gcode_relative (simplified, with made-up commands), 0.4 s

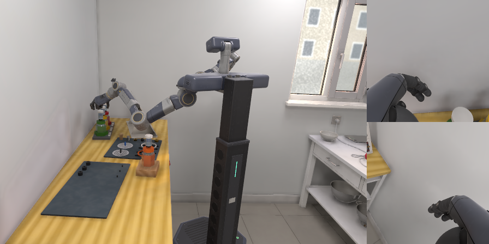R 416 -264 402, 0 0 -100, 100 0 0, 96, tips 15 -12 123, 21 106 124, 4 106 125, -13 107 122, -28 104 102. L 563 597 240, 56 -11 -82, -19 -98 0, 73, tips 15 -2 124, 24 -91 125, 6 -91 125, -10 -40 66, -22 -39 60. Base. Camera -1291 1005 739, 83 -47 -30, -48 -88 6

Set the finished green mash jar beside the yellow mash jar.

T2 G91 G1 X-10.1 Y1.7 Z26.2 A0.0 B0.0 C0.0 S72.9
